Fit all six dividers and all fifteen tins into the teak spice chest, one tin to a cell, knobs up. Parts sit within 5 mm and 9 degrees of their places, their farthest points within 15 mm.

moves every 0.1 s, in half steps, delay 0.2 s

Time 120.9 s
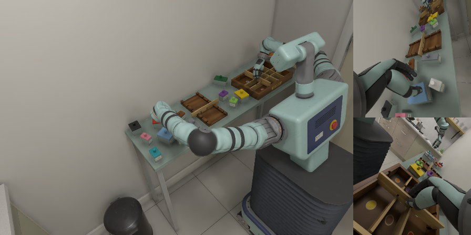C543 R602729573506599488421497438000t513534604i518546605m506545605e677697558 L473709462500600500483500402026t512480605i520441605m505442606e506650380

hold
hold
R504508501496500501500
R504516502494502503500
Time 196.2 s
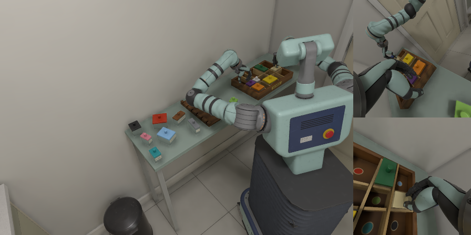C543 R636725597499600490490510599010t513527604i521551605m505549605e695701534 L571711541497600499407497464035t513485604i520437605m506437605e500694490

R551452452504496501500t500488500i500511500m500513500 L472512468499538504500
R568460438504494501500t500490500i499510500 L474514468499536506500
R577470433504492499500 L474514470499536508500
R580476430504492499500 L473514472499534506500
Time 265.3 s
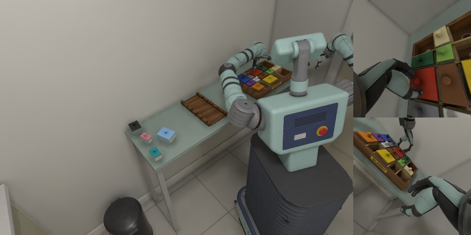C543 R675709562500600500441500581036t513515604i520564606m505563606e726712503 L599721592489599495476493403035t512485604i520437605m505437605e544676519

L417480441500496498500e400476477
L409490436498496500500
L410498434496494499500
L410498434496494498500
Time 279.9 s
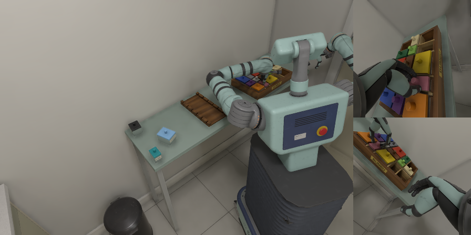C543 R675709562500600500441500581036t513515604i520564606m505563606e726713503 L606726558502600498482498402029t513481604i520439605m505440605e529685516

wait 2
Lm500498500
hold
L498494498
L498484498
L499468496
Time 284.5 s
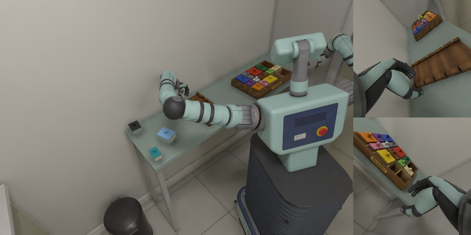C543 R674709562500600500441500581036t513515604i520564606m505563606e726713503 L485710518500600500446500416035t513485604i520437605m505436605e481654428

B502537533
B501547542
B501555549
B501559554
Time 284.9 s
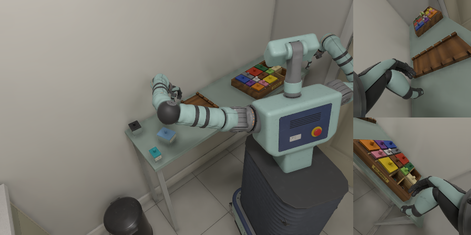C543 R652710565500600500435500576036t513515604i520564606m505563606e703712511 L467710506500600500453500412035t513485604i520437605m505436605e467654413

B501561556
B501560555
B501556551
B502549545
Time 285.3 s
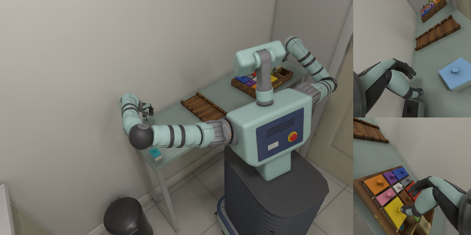C543 R602709563500600500423500564036t513515604i520564606m505563606e662713518 L430710474501600500468500405035t513485604i520437605m505436605e446654382

B502540537
B501530527
B500517515
hold
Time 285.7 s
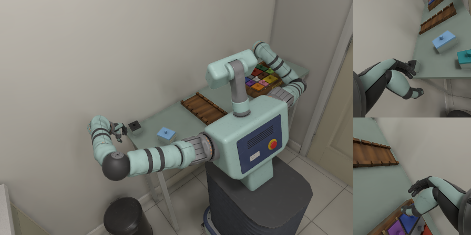C543 R564709555500600500416500554036t513515604i520564606m505563606e634713520 L405711445501600500481500402035t513485604i520437605m505436605e435654359

hold
hold
hold
hold
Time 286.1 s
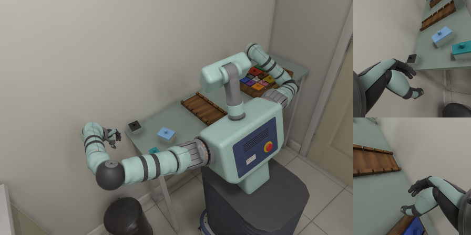C543 R561709555500600500415500552036t513515604i520564606m505563606e631713520 L404710441500600500482500402035t513485604i520437605m505436605e434654357

hold
hold
hold
R486496486500502500500
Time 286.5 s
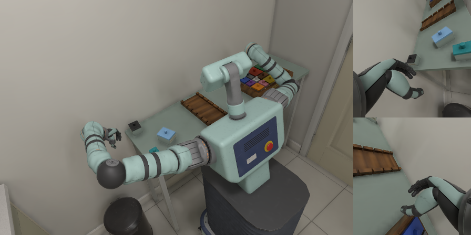C543 R560709554500600500415500552036t513515604i520564606m505563606e631713520 L403710441501600500482500402035t513485604i520437605m505436605e434654357

R464494469500506500500
R442498450498510498500e481474524
R425502438498512498500e467466534
R418504433498512500500e456460541
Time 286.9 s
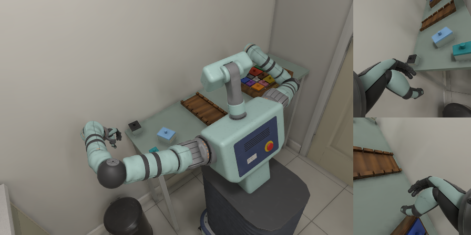C543 R555709550501600500417501555036t513515604i520564606m505563606e630708523 L403710441500600500482500402035t513485604i520437605m505436605e434654357

R418504433498514500500e442460545
R416506431498514500500e421462546
R416506431496512499500e406468544
R416506431496512499500e392472541
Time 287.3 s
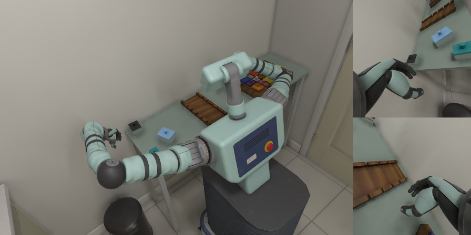C543 R537711535503600499423503564036t513515604i520564606m505563606e617699532 L403710441500600500482500402035t513485604i520437605m505436605e434654357

R414504431498514500500e381470535
R414504431498514500500e376468524
R416504431498512500500e374468510
R416504429496512499500e375468498
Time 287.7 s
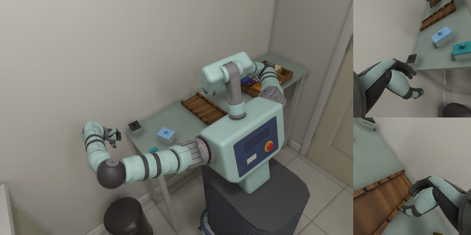C543 R518713520504600497430505571036t513515604i520564606m505563606e591691540 L403710441500600500482500402035t513485604i520437605m505436605e434654357

R416506429496512501500e379468486
R416506431498514502500e380472475
R416506431498514500500e384476463
R418506431496512499500e391480454
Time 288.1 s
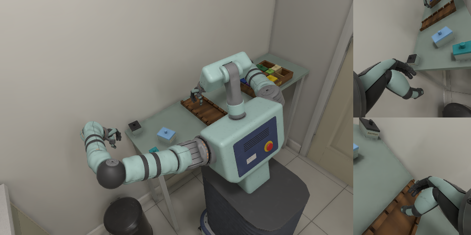C543 R499715505505600495438507578036t513515604i520564606m505563606e564682537 L403710441501600500482500402035t513485604i520437605m505436605e434654357

R418506431496512499500e398486447
R418506433496514499500e405492439
R418504433496514501500e412496432
R422506434498512502500e420504429
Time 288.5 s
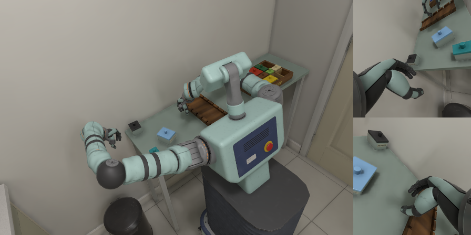C543 R480717490506600492447510584036t513515604i520564606m505563606e541677524 L403710441501600500482500402035t513485604i520437605m505436605e434654357

R429508439498510502500e432496429
R442508448498508502500e450482437
R455508460498508502500e462478447
R475510477e480492469
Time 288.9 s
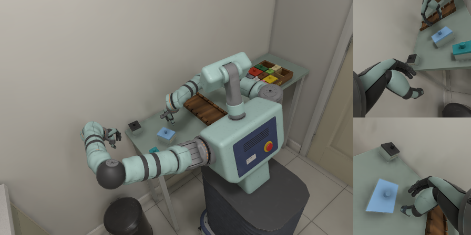C543 R463719476506599490455511589036t513515604i520564606m505563606e526674509 L403710441501600500482500402035t513485604i520437605m505436605e434653357

R495508493498500502500
hold
hold
R502496498
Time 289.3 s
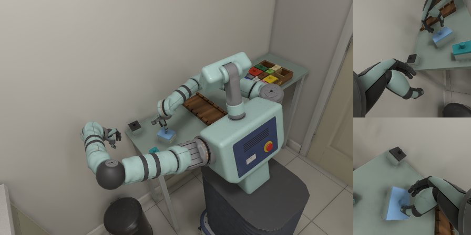C543 R459722472506599489457512590036t513515604i520564606m505563606e523672505 L403710441501600500482500402035t513485604i520437605m505436605e434654357

hold
hold
hold
hold
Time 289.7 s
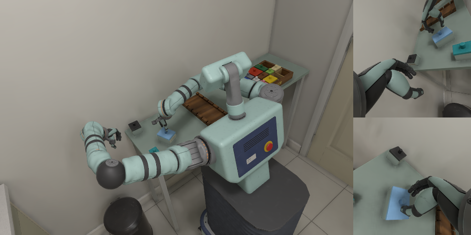C543 R458722472505599489457512590036t513515604i520564606m505563606e523672505 L403710441501600500482500402035t513485604i520437605m505436605e434654357

hold
R504498501
R506498501
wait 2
R504504501t500502500i500497500m500498500
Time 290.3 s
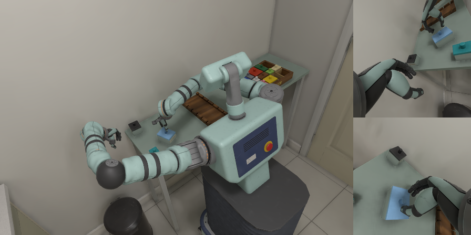C543 R459722472505599489457512590036t513515604i520564606m505563606e523672505 L403710441501600500482500402035t513485604i520437605m505436605e434654357

R502512500t500508500i500492500m500492500
R502516498t500512500i500487500m500487500
R502516498t500511500i500488500m500488500
R502514498t500504500i500493499m500494499
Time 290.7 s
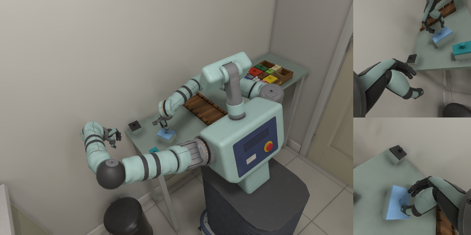C543 R459724472505599489457512590027t513519604i520559606m505559606e523674505 L403710441501600500482500402035t513485604i520437605m505436605e434654357

R502512500t500503500m500497499
R502508500t500500499i499498499
R502504498t500506498i499496499m500497499
Rt501510497i499494499m500495498
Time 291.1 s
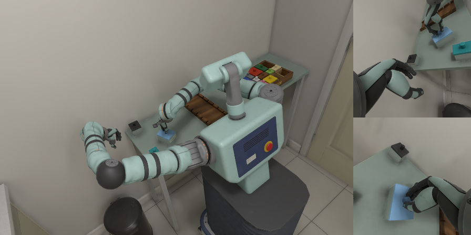C543 R459728472505599489457512590011t513526605i520550605m505550605e523676505 L403710441501600500482500402035t513485604i520437605m505436605e434654357

Rt501508498i499495499
hold
R504498501
Rt501509498
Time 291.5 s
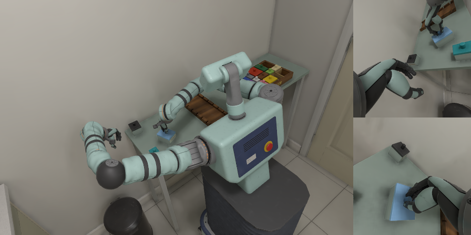C543 R459728472505599489457512590008t513527604i520548605m505548604e523677505 L403710441501600500482500402035t513485604i520437605m505436605e434654357

Rt501509497i499495498
R502496500t501511497i499494498m499496499
R502494500t501513496i499493498m499495498
R504490499t501509497i499495498m500496498
R504472499
R506450501
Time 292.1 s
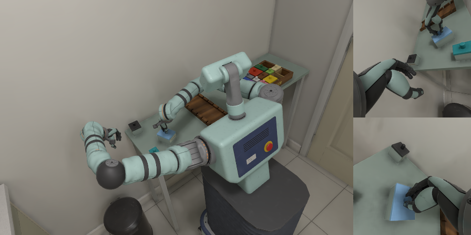C543 R459728472505599489457512590007t513528604i520548605m505547605e523676505 L403710441501600500482500402035t513485604i520437605m505436605e434654357

R517428510500502502500i499494498e511462509
R531418524t501509497
R557436544502502500500t501511497i499493498m499495498
R577462558502504500500t501512496i498492497
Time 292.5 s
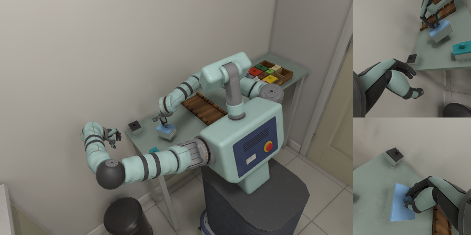C543 R462714475504599489458512590007t513528604i520548605m505547604e527667508 L403710441501600500482500402035t513485604i520437605m505436605e434654357

R586482567500506500500t501513496i498491497e572482566
R588490570500506498500t502514495i498490496m500493497e576498564
R588492570502506498500
R588494568502506498500
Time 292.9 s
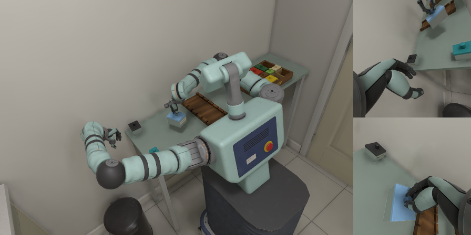C543 R479709489503599490461511591006t513529604i520548605m505547604e543661523 L403710441501600500482500402035t513485604i520437605m505436605e434654357

R590494568502506498500e593506548
R590494568502506498500
R588496570
R588494570502504498500
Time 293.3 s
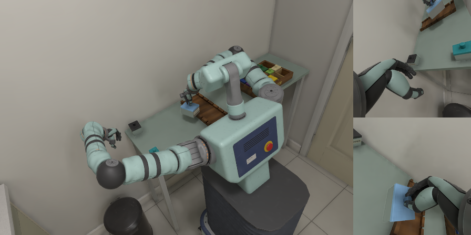C543 R498708505502600491465509593006t513529604i521548605m505547605e564661534 L403710441501600500482500402035t513485604i520437605m505436605e434654357

R590494568502506498500e611520518
R590494568502506500500e614526509
R588494570502506500500e619522499
R588494568500506498500e616520489
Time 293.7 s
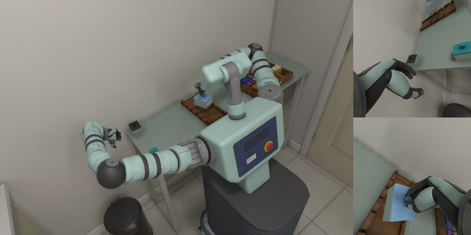C543 R517707520502600492468508594006t513529604i521548605m505547605e590665538 L403710441501600500482500402035t513485604i520437605m505436605e434654357

R588494568502506498500
R588494570502506500500
R588494568502506500500
R586492567502506498500
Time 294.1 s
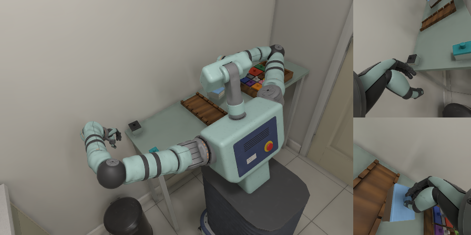C543 R536707536501600492472508596006t513529604i521548605m505547605e616668533 L403710441501600500482500402035t513485604i520437605m505436605e434654357

R586492567502506498500
R586494567502504500500
R586494566502504500500
R586492566504506501500
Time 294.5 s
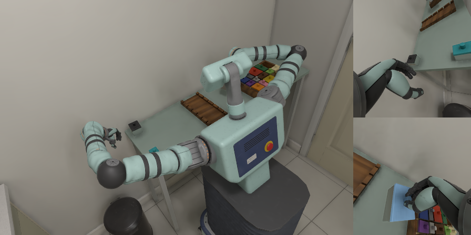C543 R555706552501600493476507597006t513529604i521548605m505547605e635663520 L403710441501600500482500402035t513485604i520437605m505436605e434654357

R586492567504506501500
R586494567502504498500
R586494566502504498500
R584494565502506500500t502513496i497490496
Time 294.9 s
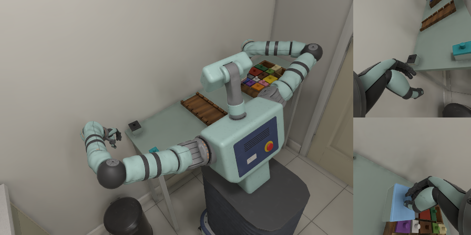C543 R574705567500600495480505598006t513529604i521548605m505547605e643656508 L403710441501600500482500402035t513485604i520437605m505436605e434654357

R584492567502506500500
R586492567502506500500
R584494565502506498500
R584494565504504499500
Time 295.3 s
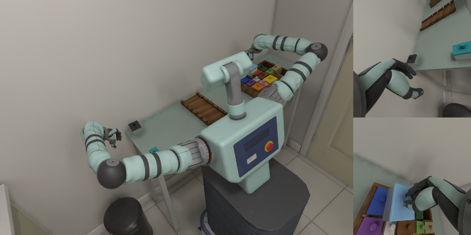C543 R593704583500600495484504599006t513528604i520548605m505546604e644654504 L403710441501600500482500402035t513485604i520437605m505436605e434654357

R584494565504504501500
R584496565502506500500
R580498565502506498500
R575506562502504498500
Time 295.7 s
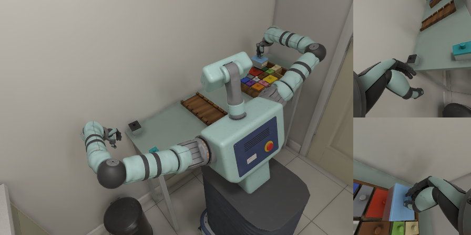C543 R612703598499600497488503599006t513528604i520548605m505546604e643657508 L403710441501600500482500402035t513485604i520437605m505436605e434654357

R560524548502504500500
R540540531
R520538515
R504528502
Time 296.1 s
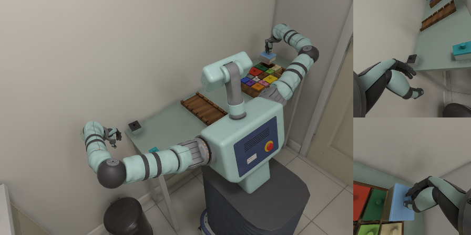C543 R626708610499600498491502600006t513528604i520548605m505546604e640663515 L403710441500600500482500402035t513485604i520437605m505436605e434654357

R498514498
hold
hold
hold
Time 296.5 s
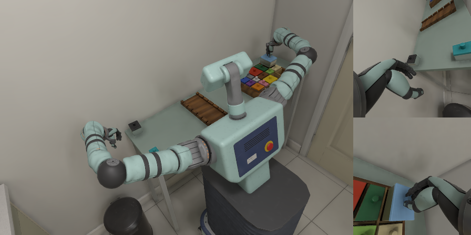C543 R627713611500600498491502600006t513528604i520548605m505546604e640664515 L403710441500600500482500402035t513485604i520437605m505436605e434654357

hold
hold
R497494496
R495494495
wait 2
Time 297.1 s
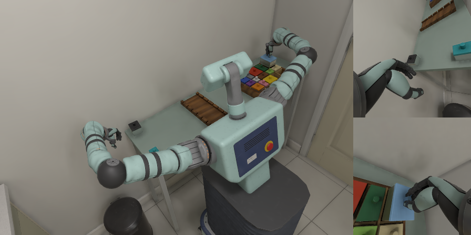C543 R626713610500600498491502600006t513528604i520548605m505546604e640664515 L403710441500600500482500402035t513485604i520437605m505436605e434654357

hold
R500506500499500496500
R499514504497500494500
R500512502499500496500
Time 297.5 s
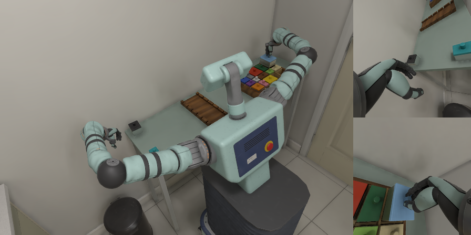C543 R626713611501600498491502600006t513528604i520548605m505546604e639665516 L403710441500600500482500402035t513485604i520437605m505436605e434654357

R500510498
R501510496
R500508498
R500504498
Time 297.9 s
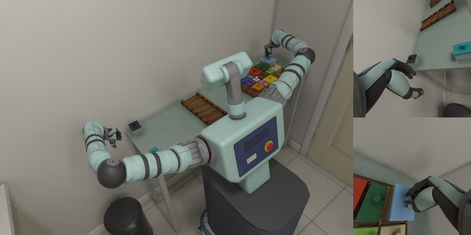C543 R626717611503600497491503600006t513528604i520548605m505546604e639666517 L403710441500600500482500402035t513485604i520437605m505436605e434654357

hold
hold
hold
R501504496
R500514498t500513496i497489496m500495498
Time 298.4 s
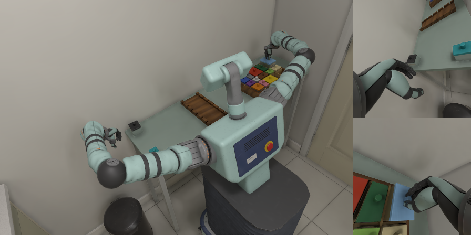C543 R626718611503600497491503600006t513528604i520548605m505546604e639666517 L403710441500600500482500402035t513485604i520437605m505436605e434654357

R500518498500498500500
R500520498
R500518498
R501514496
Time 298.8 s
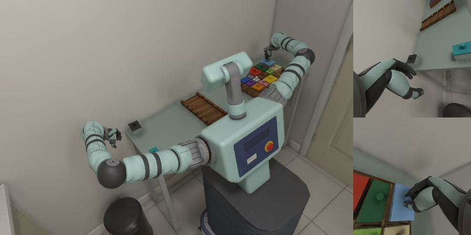C543 R626722611503600497490503599007t512528604i519548605m505546605e639668517 L403710441500600500482500402035t513485604i520437605m505436605e434654357

R501506496
hold
hold
hold
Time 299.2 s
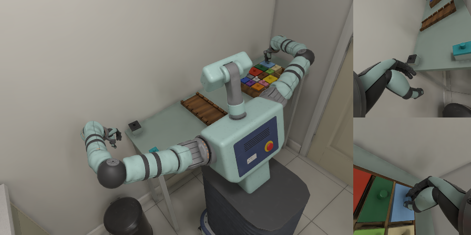C543 R626725611503600497490503599007t512528604i519548605m505546605e639668518 L403710441500600500482500402035t513485604i520437605m505436605e434654357

R502498498
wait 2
Rt501510497i499492497m500496498 L487492488500492500500
Rt500504499i500497499m500499499 L473488478500484500500
R502496496t500499500i500501500m500501500 L460490469500476500500
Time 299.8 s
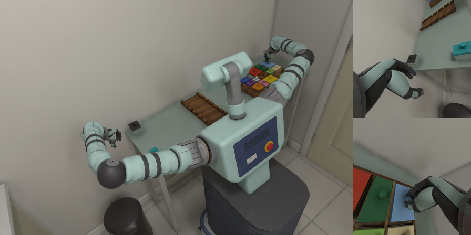C543 R626725611503600497490503599007t512528604i519548605m505546605e639668518 L402710440501600500485500401035t513485604i520437605m505436605e434653357

R502492498t500499500i499501500m500502500 L447492459500468500500
R500474498t500498500i499502500m500502500 L443494458500466502500
R493458491500498500500t500498500i499502500m500502500 L445498459500466502500
R468456468500490500500t500495500i500507500m500507500 L458502466500474500500
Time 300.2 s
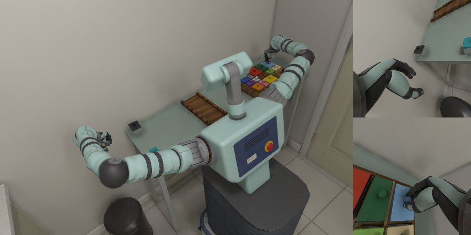C543 R626723611503600497490503599011t512526605i519550606m505548605e639668517 L391708433500600500507500400035t513485604i520437605m505436605e437650356

R443464444500484500500t500490500i501511500m500513500 L473504476500482500500
R428478430500478500500t500490500i501512500m500513500 L485502488
R423490426500476500500t500494500
R421496423500476502500e514476470 L500498498
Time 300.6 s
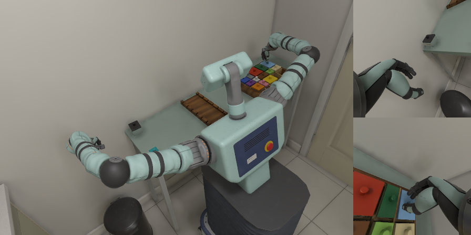C543 R615716601504600498479503598029t512518605i519560606m505559605e642660510 L384709428501600500521500402035t513485604i520437605m505436605e438649355

R419500423498476502500
R419500423498474502500
R419500423498474502500
R419500421498476502500
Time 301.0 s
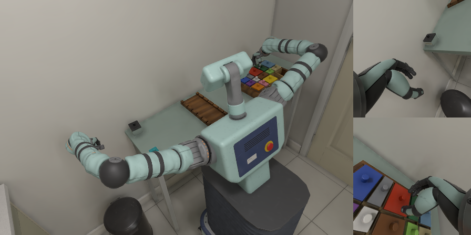C543 R598716584504600499461503592036t512515605i520564606m505563605e645654504 L384709428500600500521500402035t513485604i520437605m505436605e438649355

R419500421500476502500
R419500423499474504500
R419500423498474504500
R419500423498474502500
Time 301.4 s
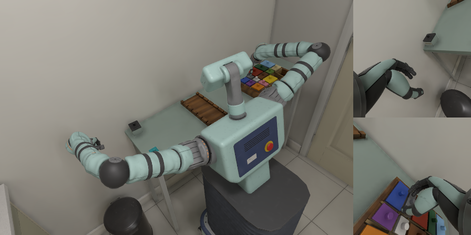C543 R580717567504600500445502583036t512515605i520564606m505563605e645652502 L384709428500600500521500402035t513485604i520437605m505436605e438649355

R419500423498474502500
R419500423498476502500
R421500423500476502500
R421500423500474502500
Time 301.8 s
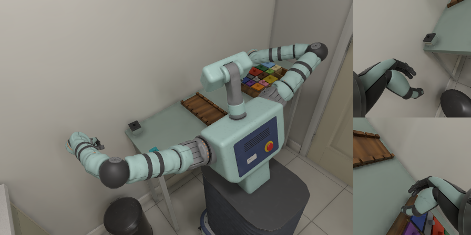C543 R562717551503600500430503571036t512515605i520564606m505563605e644655506 L384709428500600500521500402035t513485604i520437605m505436605e438649355

R419498425498474502500
R421498425498476502500
R423500426500476502500e441550569
R421500423500476502500e425542569
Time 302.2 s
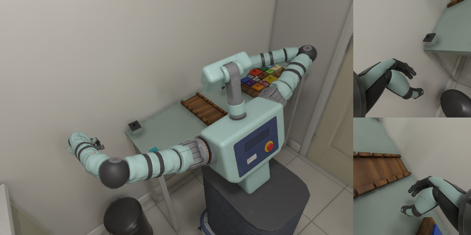C543 R544717534503600500418502557036t512515605i520564606m505563605e636665519 L384709428500600500521500402035t513485604i520437605m505436605e438649355

R421498423500476502500e409544567
R421498425498474502500e400542560
R423498426498474502500e393538551
R423498424500476502500e384534542
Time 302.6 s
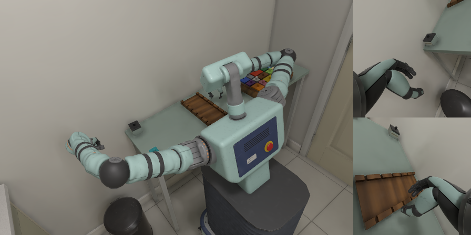C543 R526718517503600500408502540036t512515605i520564606m505563605e617674533 L384709428500600500521500402035t513485604i520437605m505436605e438649355

R423500424500476502500e379526529
R421498423500476502500
R423498426500476502500
R423500426498476502500
